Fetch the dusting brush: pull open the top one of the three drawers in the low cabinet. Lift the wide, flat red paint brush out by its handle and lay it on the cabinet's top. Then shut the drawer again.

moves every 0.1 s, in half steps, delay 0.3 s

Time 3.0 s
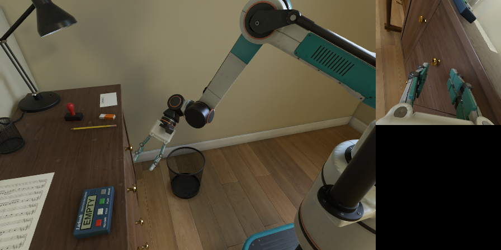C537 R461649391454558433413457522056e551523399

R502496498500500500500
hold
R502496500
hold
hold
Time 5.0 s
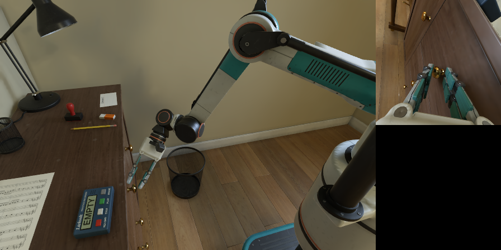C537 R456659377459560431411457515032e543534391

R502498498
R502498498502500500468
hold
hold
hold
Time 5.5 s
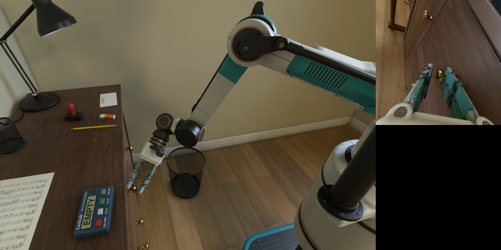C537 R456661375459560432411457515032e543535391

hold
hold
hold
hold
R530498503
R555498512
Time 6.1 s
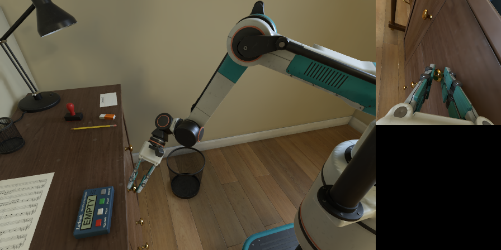C537 R456660375459561432411457515024e543534391

R578498518500500500500
R588498521501498496500
R593496524502492490500
R597496527502488486500
R599496527502486486500
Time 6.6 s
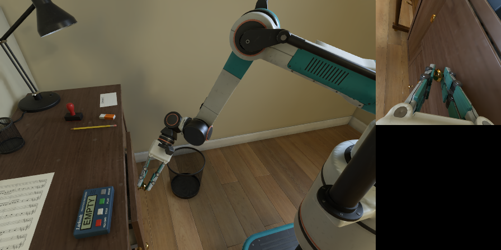C537 R469660379460561432411457514024e546530395

R601496528505486485500
R601496528505486485500
R599496527505484485500
R597494527505486485500
R593494524505486485500
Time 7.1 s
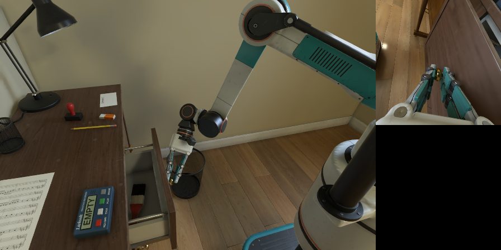C537 R493660387477568430405469501019e553524402

R578494520502488486500
R558494514502492490500
R533496506
R516496501498498498522
R510496500
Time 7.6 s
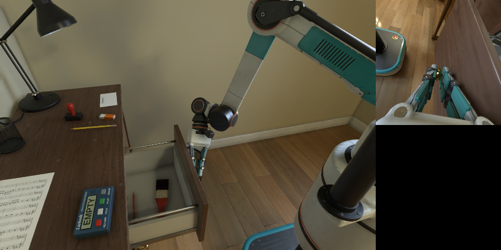C537 R512659393492572431402480490016e557520406

hold
hold
hold
hold
hold
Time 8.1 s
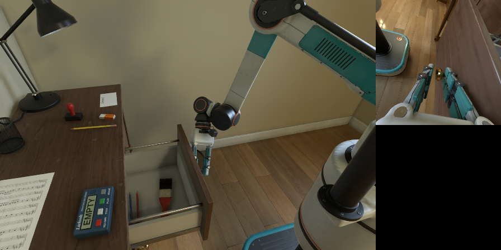C537 R516659394494572431402482489037e558520407

hold
R502478514
R505454529502498498505
R513424529511496494500
R519404518520492489510
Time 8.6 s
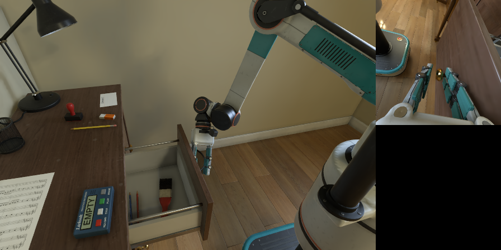C537 R516659394494572431402482489037e558520407

R523394508523490486500
R521392506525488484506
R521390506525488484500
R520390501525488486506
R511392498527488486500
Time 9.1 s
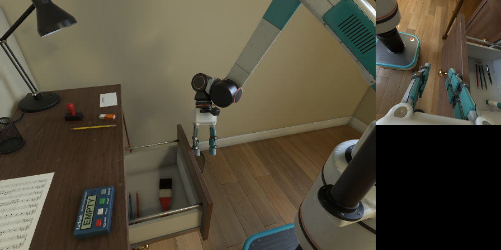C537 R519636400506581442402493481051e567499400

R494402489529488487500
R460446471521492494500
R428496457514496502500
R413532454505498507500
R415546453501500508503
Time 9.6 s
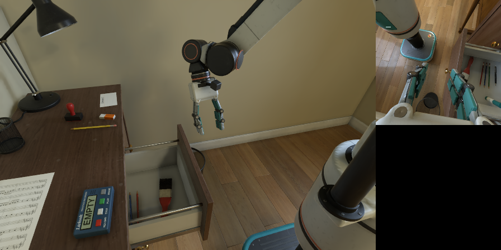C537 R520608399522591465405512471060e581476381

R419552453498502510500
R419552453498504512500
R420552456498504512500
R426548459498502512500
R441538467
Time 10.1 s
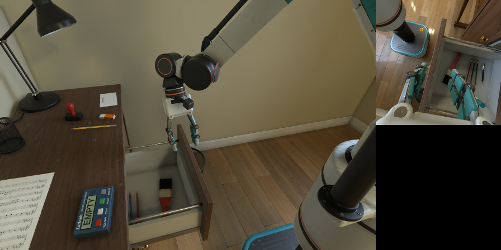C537 R497619387517593468405507471063e568484376

R459526477499502506500
R480512486
R495502495499500504500
hold
hold
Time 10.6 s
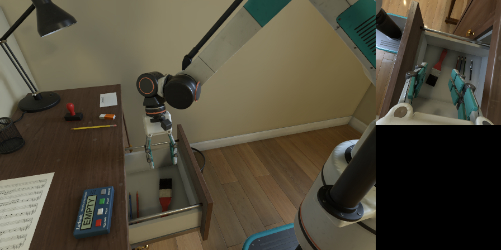C537 R481630379510594467404501473063e557495374

R504518487502504500497
R507544473504510501494
R509566461506516501500
R508580453508518501500
R509584451508518501497
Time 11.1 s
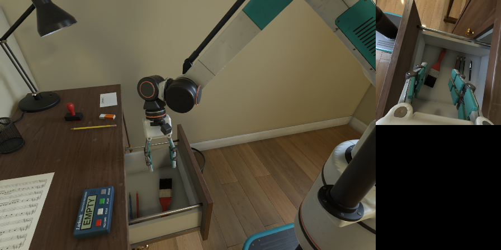C537 R481634377509594467403500475063e556496373

R510578453508516501496
R508560465506514501500
R506540475504510501500
R504520487
hold
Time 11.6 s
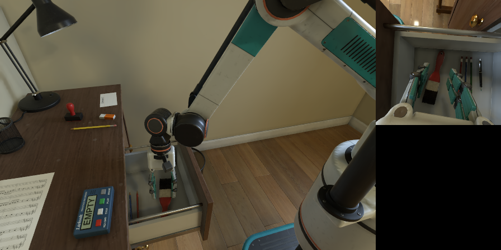C537 R483657364502596473400500492053e546508367

hold
hold
R502522500500500500497
R500548502500502500496
R500560502
R502556500
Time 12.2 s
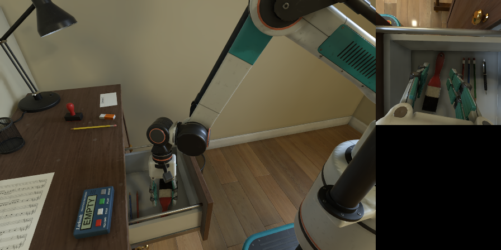C537 R483660362502597474400500494053e545510366

R502544500
R500532500
R502516498
R502502498
hold
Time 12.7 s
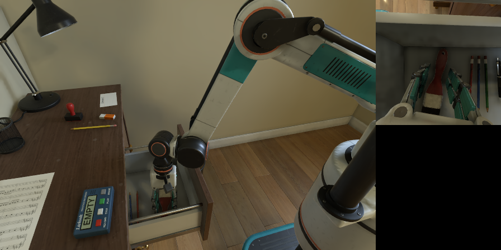C537 R483676363501597474400500495049e538525368

R502498500500500500460
R502498500500500500460
R500498498500500500460
R500496498500500500460
hold
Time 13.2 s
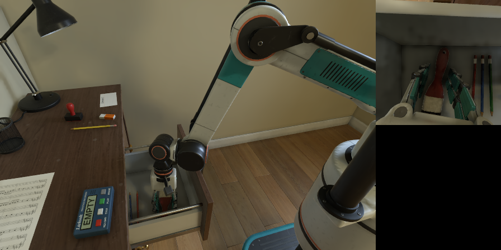C537 R483678363502597474400500495040e538525368

hold
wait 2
R498474502
R493446505
R488420508
R484406511
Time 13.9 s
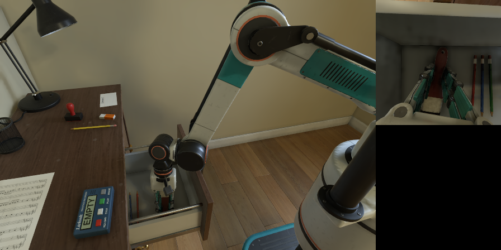C537 R483677363502596474400500495027e539524368

R482400511
R480398511
R478396510
R474396510
R470398509500498502500
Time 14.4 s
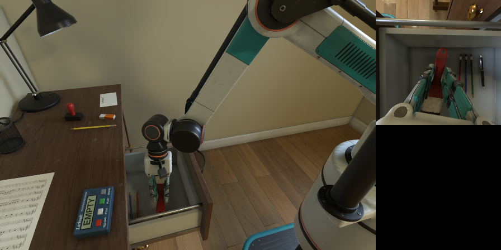C537 R479657365502597474400501494027e545509368

R466400506500496502500
R462402506
R457406505500496502500
R442416504500496502500
R428430506502496502500
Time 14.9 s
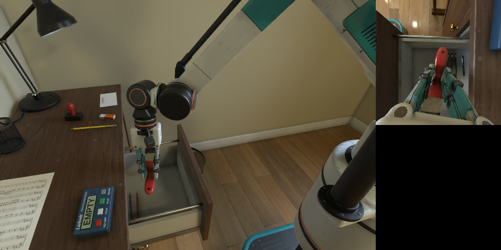C537 R470627368502596474400501492027e557492366

R414456505502494500500
R404480503500494502500
R400502501500496502500
R409514500500496502500
R431514500500496502500
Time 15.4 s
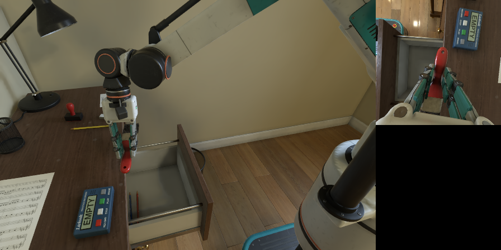C537 R451609370504597474401501488027e552498365

R453510502
R478504500
R494500499
hold
hold
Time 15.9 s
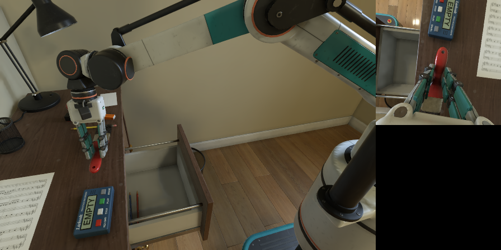C537 R431612371505596474401501485027e542515366

R500510498
R500522498
R502528498
R502526500
R502522500
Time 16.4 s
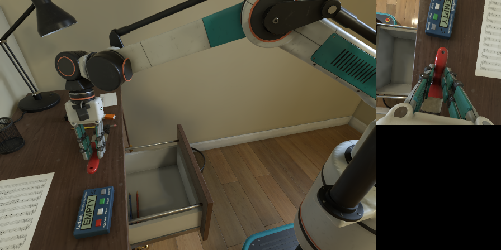C537 R431614371504596474401500485027e542516366

R502520498
R502510498
R502502498502500500523
hold
hold
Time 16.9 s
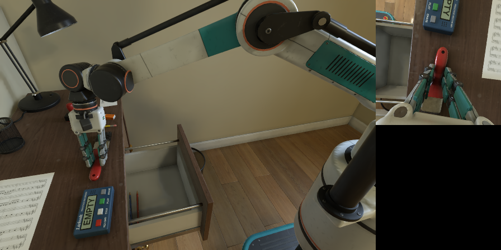C537 R431621371504596474401500485027e540520366

hold
hold
hold
hold
hold
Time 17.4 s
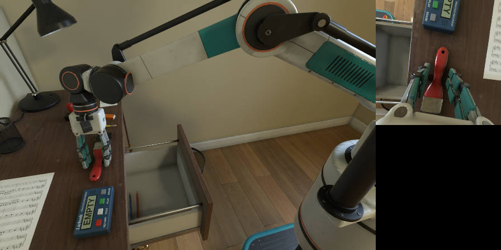C537 R431622371504597475401500485050e540520366

R504470501
R512444502498500500497
R536432512496502501500
R561438525491506503490
R581468535487508502500
R592500541484510501493
R598514544482510501500
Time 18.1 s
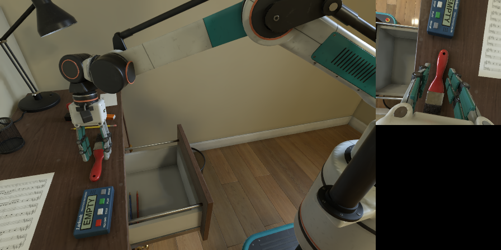C537 R434613372504596473401500485047e544512367

R600514546484510499494
R600512546484512499500
R600514544484512499494
R602516544484510499500
R600514546484510501493
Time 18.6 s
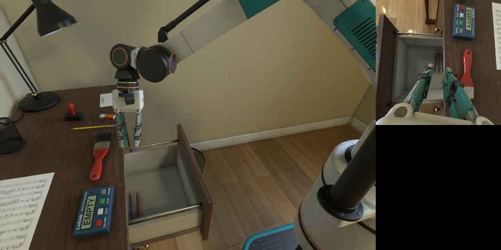C537 R461612384498591458400496496027e559493377

R600514546482510501500
R600514546484510499495
R598516546484510499500
R598518544482512499493
R594528543482512501500
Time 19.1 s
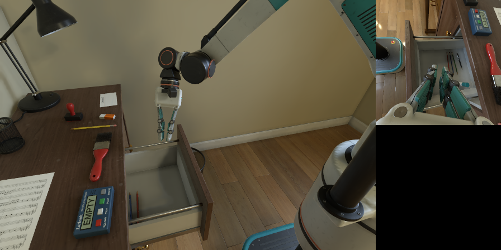C537 R488617397491583445400495508011e570489389

R586544540480514500500
R562570527476514500500
R538592517473516501500
R513600506475516502500
R496592499480514500500
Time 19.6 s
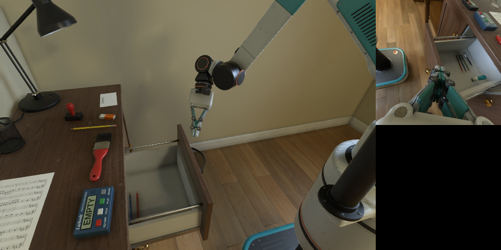C537 R511624407483573434402495521000e575492402

R479558492488508500500
R470524489494502499500
R477506492
hold
hold
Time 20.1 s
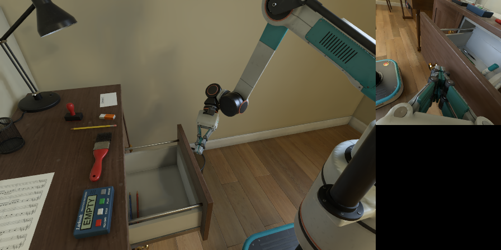C537 R513647408472557423406500534000e567519417

hold
R479498492500502502500
R456498484
R435498478502502502500
R421498474502504502500
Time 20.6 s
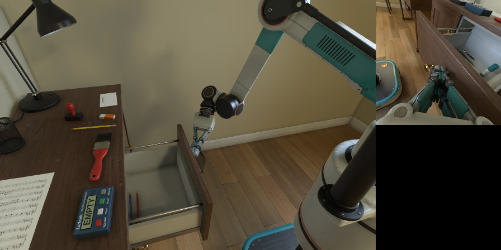C537 R510648408473557423406500534000e567520417

R416498471
R416498471502504502500
R416498471502504502500
R418498471502506502500
R418498471
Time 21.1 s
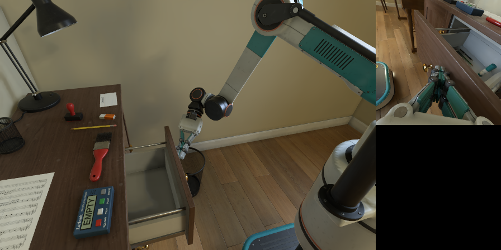C537 R492648402470557423406499535000e559523410

R418498471502504502500
R416498471502504502500
R418498471502504502500
R422498472502504502500
R429498475502504502500
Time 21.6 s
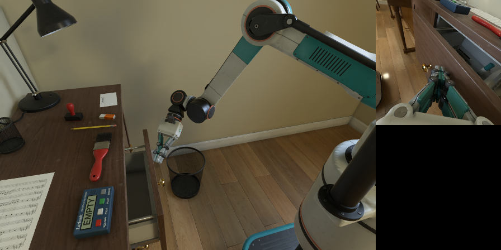C537 R470648396467557425408497538000e551528402

R445498480
R458498485
R468498486
R473498489
R483498491
